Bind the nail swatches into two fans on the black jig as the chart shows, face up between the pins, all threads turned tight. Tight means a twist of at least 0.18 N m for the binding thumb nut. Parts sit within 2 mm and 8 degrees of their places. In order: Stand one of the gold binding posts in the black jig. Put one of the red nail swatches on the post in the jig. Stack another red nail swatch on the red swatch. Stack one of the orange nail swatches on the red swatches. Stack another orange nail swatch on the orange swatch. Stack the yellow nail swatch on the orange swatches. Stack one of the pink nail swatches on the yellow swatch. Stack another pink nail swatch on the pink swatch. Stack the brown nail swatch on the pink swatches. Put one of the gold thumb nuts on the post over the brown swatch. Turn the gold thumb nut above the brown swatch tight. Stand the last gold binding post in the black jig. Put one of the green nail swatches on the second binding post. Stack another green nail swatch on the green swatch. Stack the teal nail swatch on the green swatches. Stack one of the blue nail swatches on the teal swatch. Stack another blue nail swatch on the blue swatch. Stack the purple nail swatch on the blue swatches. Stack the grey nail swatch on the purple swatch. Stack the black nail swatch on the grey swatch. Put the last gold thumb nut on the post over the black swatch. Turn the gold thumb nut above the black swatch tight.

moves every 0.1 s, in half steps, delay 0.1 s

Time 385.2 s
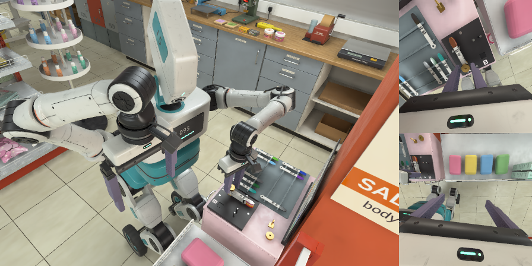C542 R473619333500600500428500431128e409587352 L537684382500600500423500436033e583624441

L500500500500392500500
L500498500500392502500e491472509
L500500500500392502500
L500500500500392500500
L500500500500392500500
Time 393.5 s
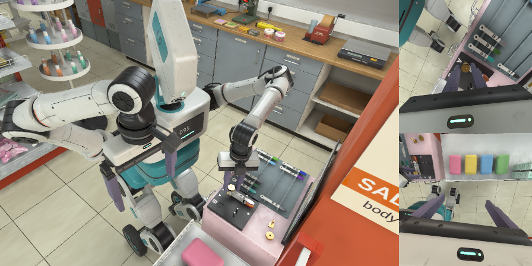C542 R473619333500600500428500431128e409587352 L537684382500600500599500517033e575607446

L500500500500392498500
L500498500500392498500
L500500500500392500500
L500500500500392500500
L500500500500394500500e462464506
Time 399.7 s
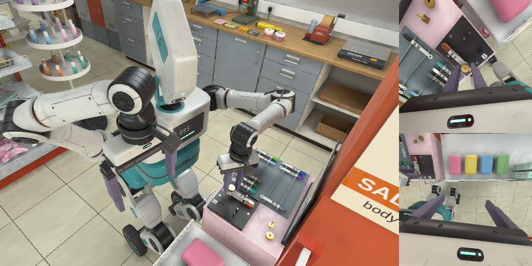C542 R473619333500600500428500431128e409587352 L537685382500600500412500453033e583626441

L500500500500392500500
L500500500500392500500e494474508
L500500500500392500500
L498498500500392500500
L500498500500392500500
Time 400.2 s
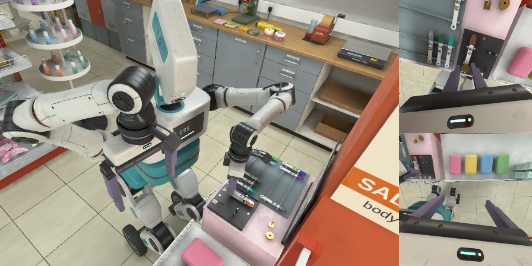C542 R473619333500600500428500431128e409587352 L537685382500600500486500401033e582621442

L500500500500392500500e491472509
L500500500500392500500
L500500500500394500500
L500500500498394500500e485470509
L500500500500392500500
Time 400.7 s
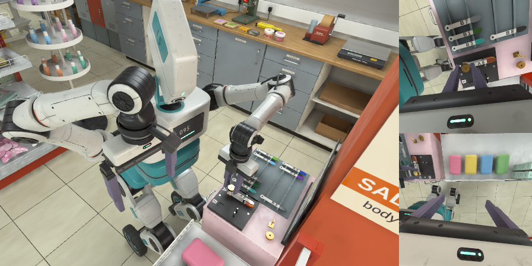C542 R473619333500600500428500431128e409587352 L537685382500600500578500438033e579614444

L500500500500392500500
L500500500500392500500
L500498500500392500500e479466509
L500498500500392500500
L500500500500392498500
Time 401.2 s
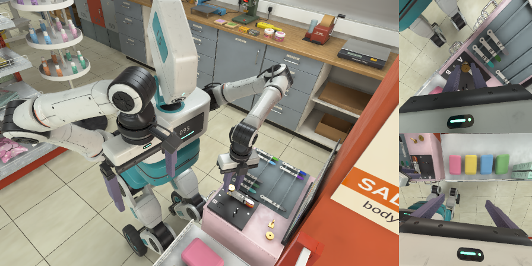C542 R473619333500600500428500431128e409587352 L537684382500600500593500537033e574605446

L500502500500392498500
L500500500500394500500e469466508
L500498500500394500500
L500498500500392500500
L500500500500392500500
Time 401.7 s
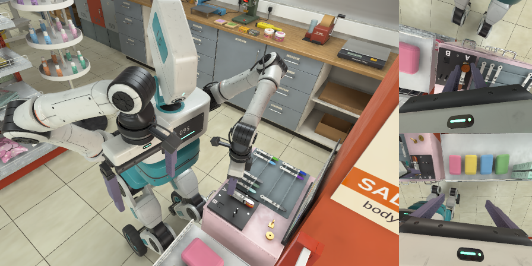C542 R473619333500600500428500431128e410587352 L537684382500600500515500599033e566596448

L500500500500392500500
L500500500500418500500
L500500500500462500500
hold
hold
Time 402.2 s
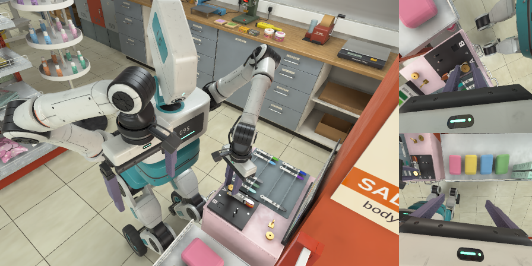C542 R473619333500600500428500431128e410587352 L537684382500600500448500585033e559590449

L500500500500502500467
hold
L500500500500500500500
hold
hold
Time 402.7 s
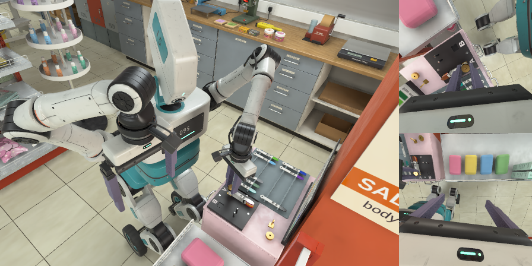C542 R473619333500600500428500431128e410587352 L537684382500600500448500586024e559590449

hold
L500500500500524500500
L500500500500568500500
L500500500500596500500
L500500500500604500500e534528496
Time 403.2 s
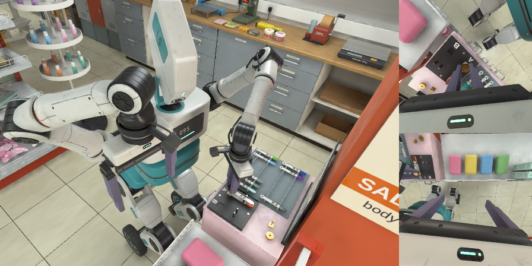C542 R473619333500600500428500431128e410587352 L537684382500600500480500598023e561592449

L500500500500606500500
L500500500500606502500
L500500500500604502500
L500500500500604502500e526530496
L500500500500606500500
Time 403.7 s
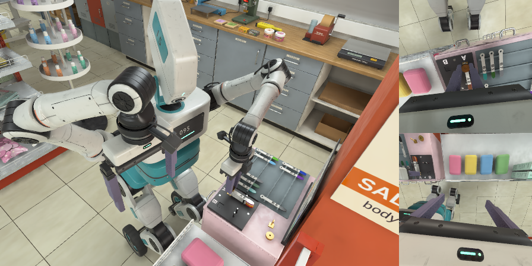C542 R473619333500600500428500431128e409587352 L537684382500600500573500568023e571601447

L500500500500606500500
L500500500500606502500
L500502500500606502500e518528495
L498502500500604500500
L498500500500604500500
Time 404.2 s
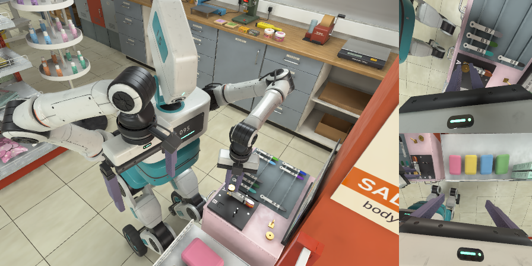C542 R473619333500600500428500431128e409587352 L537685382500600500596500473023e577609445

L498500500500606502500
L498500500500606502500e512528495
L498500500500606502500
L498500500502606502500
L498502500502606500500e508522493
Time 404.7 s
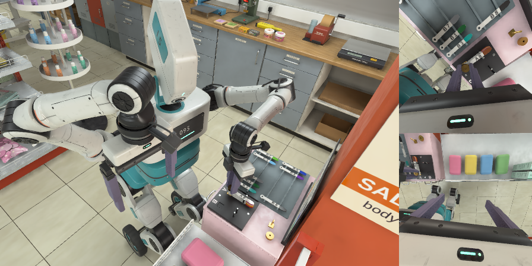C542 R473619333500600500428500431128e409587352 L537685382500600500528499404023e580617444

L498502500500606500500
L498502500500598502500
L498500500502584502500
L498500500502574500500
L498500500500570500500e500508496
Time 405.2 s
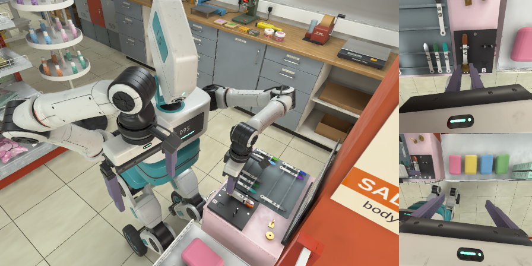C542 R473619333500600500428500431128e409587352 L537685382500600500438500422023e583624441

L498500500500570500500
L498500500500572500500
L500500500500572500500
L500500500500572500500
L500500500500556500500
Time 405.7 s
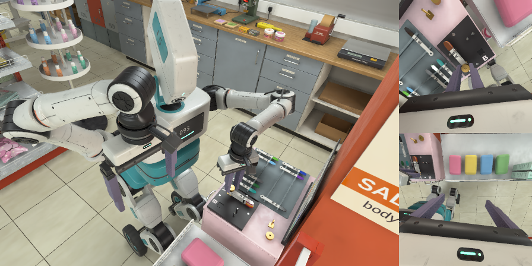C542 R473619333500600500428500431128e409587352 L537685382500600500405500469025e583627441

L498500500500526500500
L498500500500508500500
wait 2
L500500500500502500510
L500500500500502500508
hold
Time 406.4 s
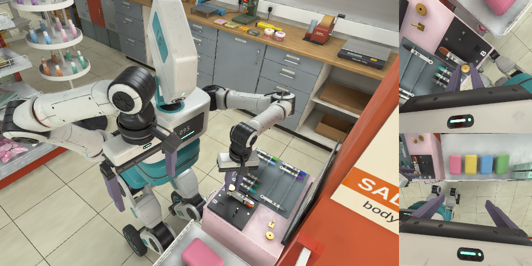C542 R473619333500600500428500431128e409587352 L537685382500600500401500487025e583629440

hold
hold
hold
L500492500
L500476500
L506470494498490500500
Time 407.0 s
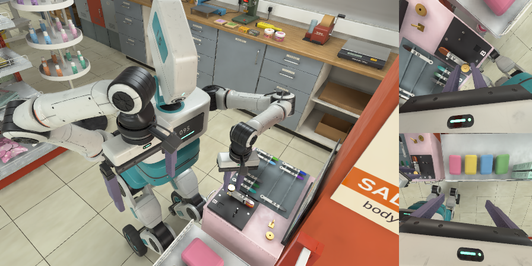C542 R473619333500600500428500431128e409587352 L537684382500600500401500488033e583628440

L517474485498476500500
L530482474498466498500
L542492463496462498500e494488498
L551498455496462498487e494492496
L555500453496462498500e493496490
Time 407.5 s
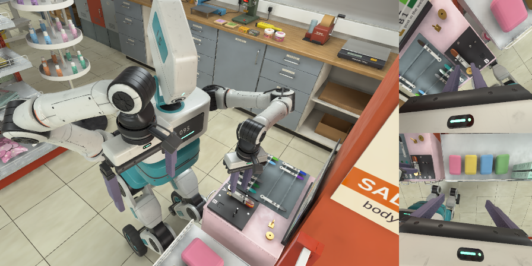C542 R473619333500600500428500431128e409587352 L544678375502600498408501462033e582625439

L555500451496464498500
L555500451496464496500
L555502453496462496500
L555500451496462498500
L553500453496464498500
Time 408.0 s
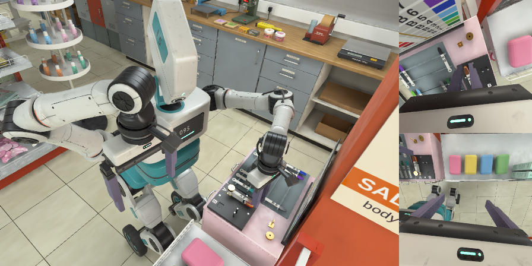C542 R473619333500600500428500431128e409587352 L558678363504600497425501434020e579625435

L547502459494464496500
L538504466496470496500
L530510476498480498500
L517512485498490498500
L506510492498496498500
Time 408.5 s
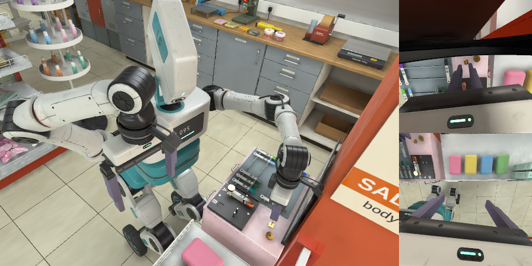C542 R473619333500600500428500431128e409587352 L570679353507600496448501415020e575626429

L500506498
hold
hold
L500500500
hold
hold
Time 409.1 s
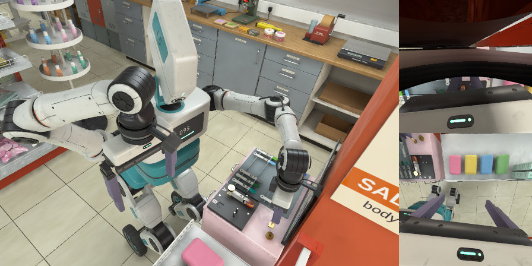C542 R473619333500600500428500431128e409587352 L571681352508600496450500414020e575626429

L500516500
L500532500498498500500
L500536500
L500532500
L500522500
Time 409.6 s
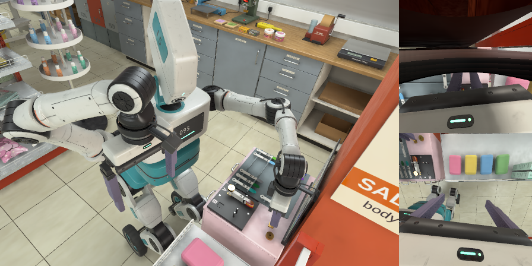C542 R473619333500600500428500431128e409587352 L571687352508600495450500413020e576629429

L500512500
hold
hold
L500500500500500500480
hold
hold
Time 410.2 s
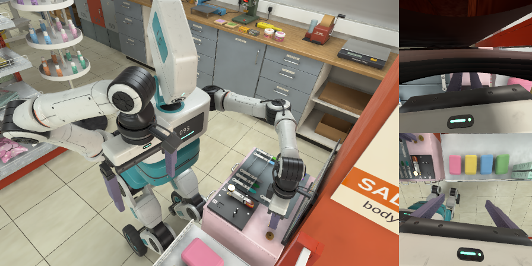C542 R473619333500600500428500431128e409587352 L571689352508600495450500413018e577630429

hold
hold
hold
L500476500500502500500
L494452502500506500500
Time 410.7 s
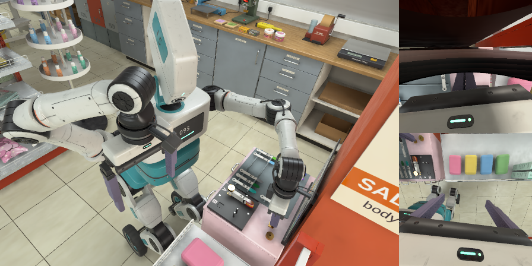C542 R473619333500600500428500431128e409587352 L571688352508600495450500414003e577630429

L467442510500506500500
L440444522500506500500
L418464531500506500500
L405488538502506500500e496476508
L399500538502506500500
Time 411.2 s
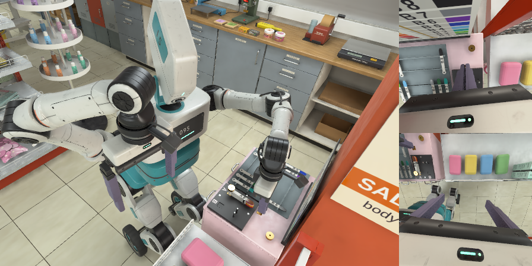C542 R473619333500600500428500431128e409587352 L556676358509599494445500416003e576623431

L397502538502506502500
L397506538502506502500
L408512536502506502500
L436530524
L469544510500502502500
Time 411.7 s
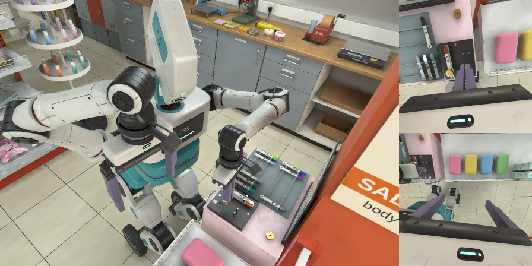C542 R473619333500600500428500431128e409587352 L530678368508599494440500420003e572619430

L492538503
L498522500
hold
hold
hold
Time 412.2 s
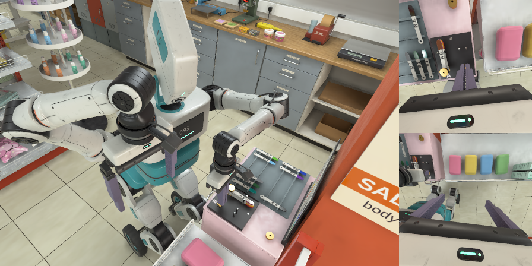C542 R473619333500600500428500431128e409587352 L528685369508600494440500420003e573623428

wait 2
L502502500
L502506500
L502508500
L500508500
L500508500
hold
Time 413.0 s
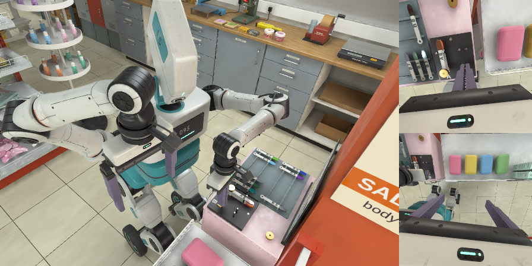C542 R473619334500600500428500431128e409587352 L528687368508600494440500420003e573623428

L500508500
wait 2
L500504500
L502502500
L500500502
hold
L498502502
L498502500
L498502498
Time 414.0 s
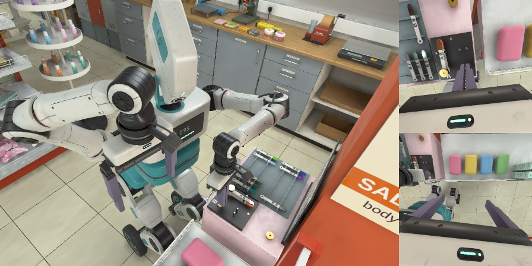C542 R473619333500600500428500431128e409587352 L528687369508600494440500420003e573623428

hold
L500502498
L502504498
hold
L502506500
L500508500
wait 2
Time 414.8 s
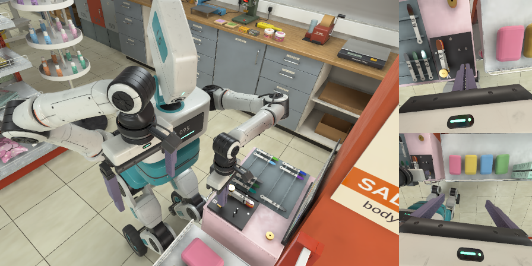C542 R473619334500600500428500431128e409587352 L528687369508600494440500420003e573624428

L500500500
L500496500
L500494500
L498496502
L498504502
L500508500
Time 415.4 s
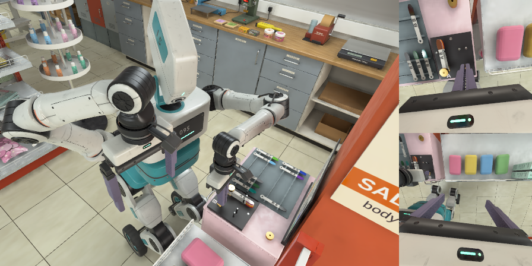C542 R473619333500600500428500431128e409587352 L527686369508600494440500420003e573623428

L500508500
L500506500
hold
L500508500
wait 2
L502504500
L502502500
hold
L500502502
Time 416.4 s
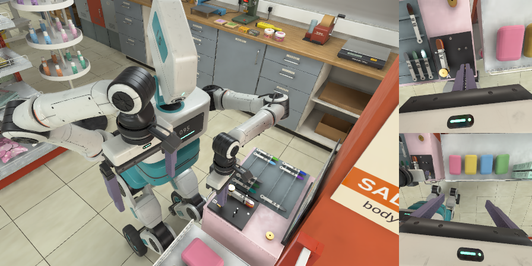C542 R473619333500600500428500431128e409587352 L527687369507600494440500420003e573624428

hold
L498502500
L498502498
hold
L500502498
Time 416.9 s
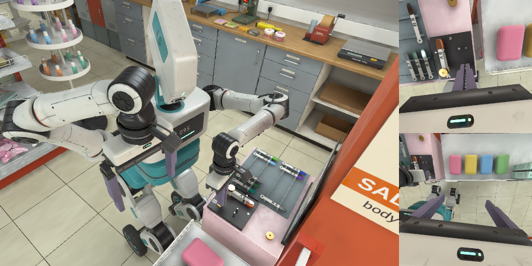C542 R473619333500600500428500431128e409587352 L527687369508600494440500420003e573623428

L502504498
Le500496502
L502506500
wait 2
L502500500
L502496500
L502494498
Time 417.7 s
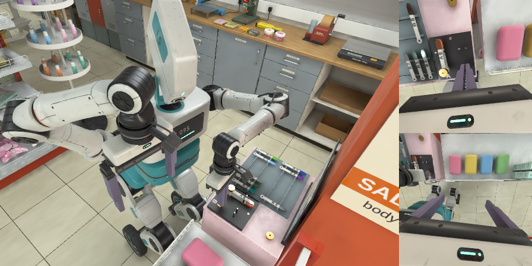C542 R473619333500600500428500431128e409587352 L527687369507600494440500420003e573623428

L504496496
L502504498
L502508500
L500508500
hold
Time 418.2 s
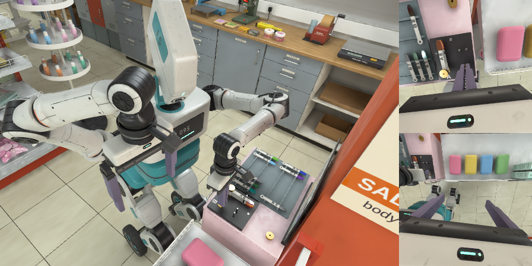C542 R473619333500600500428500431128e409587352 L528687368508600494440500420003e573623428

L500508500
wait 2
L502504500
L502502500
hold
L500502502
L498502502
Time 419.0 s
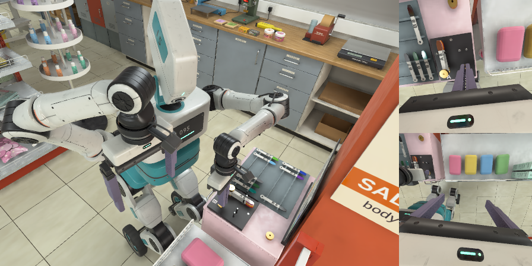C542 R473619333500600500428500431128e409587352 L528687368508600494440500420003e573623428

hold
L498502498
hold
L500502498
L502504498
hold
L500506500
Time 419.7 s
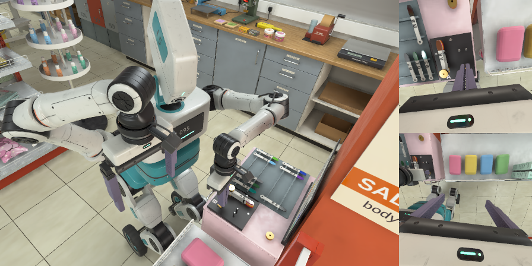C542 R473619334500600500428500431128e409587352 L528687368507600494440500420003e573623428

hold
L500508500
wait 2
L500500500
L500496500
L500494502
L500496504
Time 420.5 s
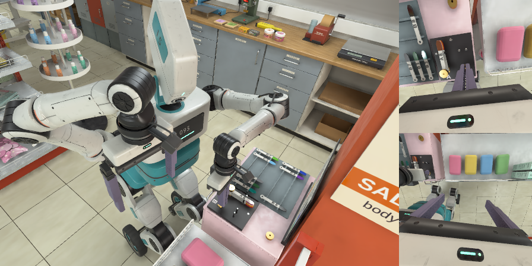C542 R473619333500600500428500431128e409587352 L528687368508600494440500420003e573623428

L500504504
L500508500
L500508500
L500506500
L500508500
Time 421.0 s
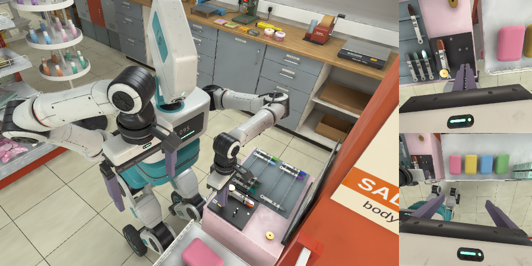C542 R473619334500600500428500431128e409587352 L528687369508600494440500420003e573623429

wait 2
L502504500
L502502500
L502500502
L500502502
L498502502
L496502500
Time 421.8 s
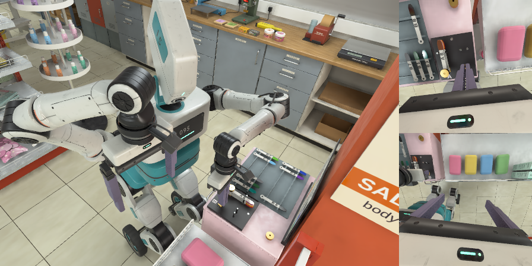C542 R473619333500600500428500431128e409587352 L528687369508600494440500420003e574623429

L496502498
L498502496
hold
L502504498
L502506500
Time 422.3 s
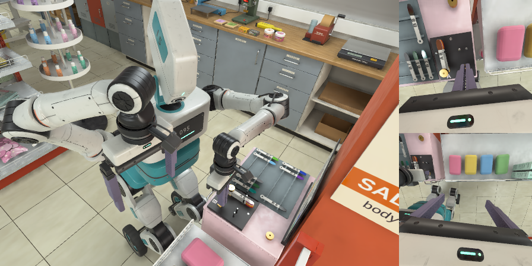C542 R473619333500600500428500431128e409587352 L528687369507600494440500420003e573623428

hold
hold
L502500502
L502496500
L498494498
L496498496
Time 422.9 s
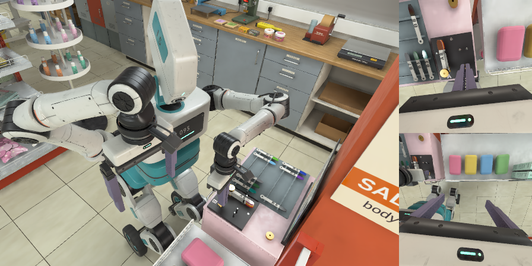C542 R473619333500600500428500431128e409587352 L528686369508600494440500420003e573623429

L498504496
L500508498
L500506500
L500506500
L500508500
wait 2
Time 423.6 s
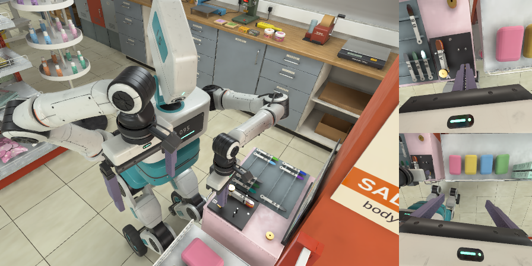C542 R473619334500600500428500431128e409587352 L528687368508600494440500420003e573623428

L500504500
L502502500
L502500502
L500502502
L498502502
L496502500
hold
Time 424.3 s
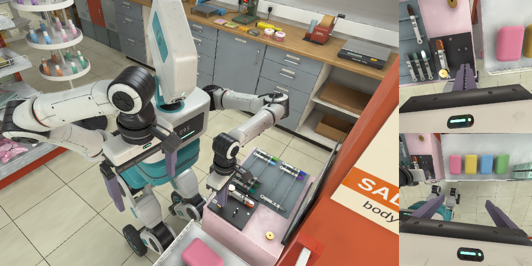C542 R473619333500600500428500431128e409587352 L528687368508600494440500420003e573623428

L498502498
L500502496
L502504498
hold
L502506502
